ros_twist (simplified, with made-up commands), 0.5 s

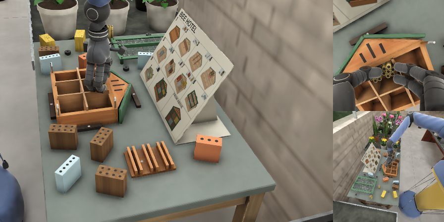R 595 -415 78, 1 0 -100, -62 -79 -1, 26, tips 0 -26 159, 15 22 161, -15 22 160. Base. Camera 281 -1409 754, 40 69 -60, 89 -45 7

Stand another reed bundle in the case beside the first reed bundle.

twist: {linear: {x: 0.001, y: 0.000, z: 0.022}, angular: {x: 0.00, y: 0.00, z: 0.00}}
gripper: {position: 0.039}
thumb: {thumb_x: 0.000, thumb_y: -0.010, thumb_z: 0.001}
index: {index_x: 0.000, index_y: 0.014, index_z: 0.000}
middle: {middle_x: 0.000, middle_y: 0.012, middle_z: 0.000}
cmd_vel: {linear: {x: 0.000, y: 0.000}, angular: {z: 0.000}}
